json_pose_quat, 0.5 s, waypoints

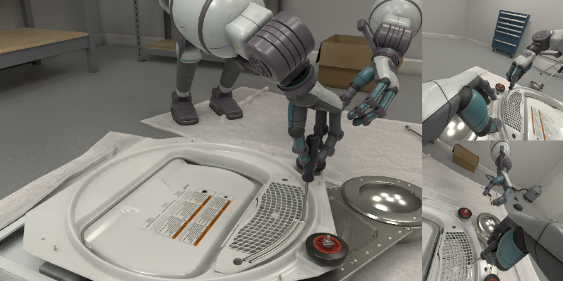R 961 -95 265, 1 2 -100, -22 97 1, 14, tips 21 40 153, 33 76 154, 8 73 154. L 824 96 284, -7 -71 -70, -100 9 0, 46, tips 21 -25 153, 34 -91 155, 9 -92 154. Camera 1542 -504 600, -86 30 -41, 33 94 0
{"right": {"position": [0.961, -0.095, 0.265], "rotation": [0.006, -0.112, 0.994, 0.007], "gripper": 0.014, "thumb": [0.021, 0.040, 0.153], "index": [0.033, 0.076, 0.154], "middle": [0.008, 0.073, 0.154]}, "left": {"position": [0.824, 0.096, 0.284], "rotation": [0.285, 0.622, -0.682, 0.259], "gripper": 0.046, "thumb": [0.021, -0.025, 0.153], "index": [0.034, -0.091, 0.155], "middle": [0.009, -0.092, 0.154]}}

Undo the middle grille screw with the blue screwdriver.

{"right": {"position": [0.960, -0.097, 0.274], "rotation": [0.009, 0.069, 0.998, 0.000], "gripper": 0.000, "thumb": [0.023, 0.059, 0.147], "index": [0.031, 0.062, 0.149], "middle": [0.009, 0.067, 0.152]}, "left": {"position": [0.824, 0.097, 0.283], "gripper": 0.047, "thumb": [0.022, -0.024, 0.153]}}
